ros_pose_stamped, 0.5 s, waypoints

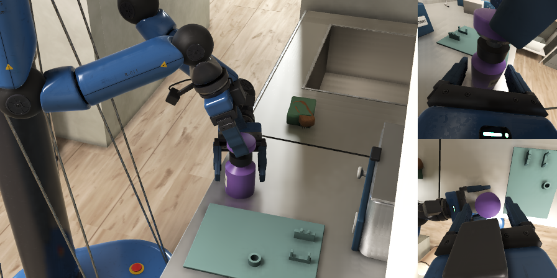R 443 -74 142, 39 9 -92, 23 -97 0, 78. L 446 -70 43, 19 -93 -31, -98 -20 0, 84. Base. Camera 601 -983 799, -19 79 -58, 97 23 -1
right_pose: {position: {x: 0.4430, y: -0.0743, z: 0.1422}, orientation: {x: -0.972, y: -0.114, z: -0.204, w: 0.022}}
right_gripper: {position: 0.0784}
left_pose: {position: {x: 0.4456, y: -0.0702, z: 0.0435}, orientation: {x: 0.627, y: -0.511, z: 0.457, w: 0.370}}
left_gripper: {position: 0.0837}
base: {forward: 0.0000, left: 0.0000, turn_left: 0.000}

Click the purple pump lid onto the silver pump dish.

right_pose: {position: {x: 0.4326, y: -0.0772, z: 0.1648}, orientation: {x: -0.971, y: -0.113, z: -0.208, w: 0.024}}
left_pose: {position: {x: 0.4407, y: -0.0472, z: 0.0523}, orientation: {x: 0.626, y: -0.511, z: 0.456, w: 0.373}}
base: {forward: 0.0002, left: 0.0002, turn_left: 0.000}
